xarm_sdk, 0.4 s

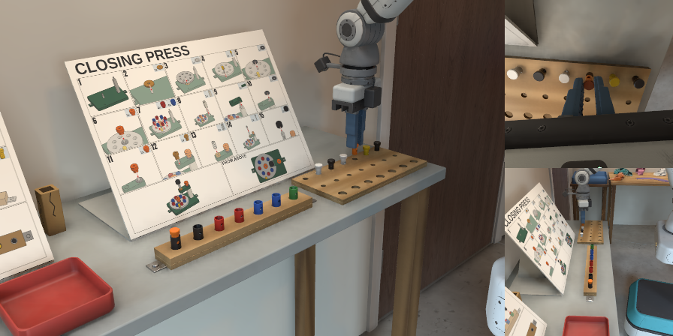R 570 116 46, 1 1 -100, 38 -92 0, 14. Camera -276 777 424, 83 -42 -38, -46 -89 -3
arm.set_servo_cartesian([569.8, 116.1, 45.9, -179.8, -0.5, 22.6])
arm.set_gripper_position(105)

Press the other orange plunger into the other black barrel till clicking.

arm.set_servo_cartesian([550.6, 166.9, 93.5, -179.8, -0.5, 20.8])
arm.set_gripper_position(3)
